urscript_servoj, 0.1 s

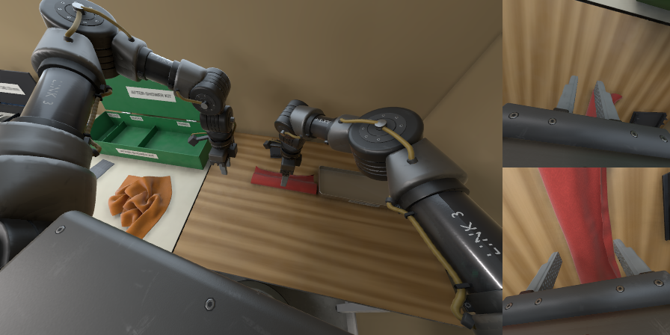R joints 91 -19 -124 47 -65 23 62, 580 53 858, 0 -1 -100, 99 15 0, 82. L joints 110 34 -123 117 -63 5 88, 470 254 942, 0 0 -100, 99 15 0, 27. Torso joints 746. Base. Camera 122 27 1437, 59 22 -77, 35 -94 0
servoj([1.5815, -0.3366, -2.1596, 0.8119, -1.1289, 0.3994, 1.0870]) # right
rq_move(64) # right
servoj([1.9196, 0.5910, -2.1501, 2.0433, -1.1070, 0.0864, 1.5381]) # left
rq_move(192) # left
set_torso([0.746])
set_base([0.000, 0.000, 0.0000])

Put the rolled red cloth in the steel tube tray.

servoj([1.5487, -0.3467, -2.1789, 0.7807, -1.1127, 0.3951, 1.0773]) # right
servoj([1.9191, 0.5903, -2.1503, 2.0415, -1.1070, 0.0872, 1.5373]) # left
set_base([0.000, 0.000, 0.0005])
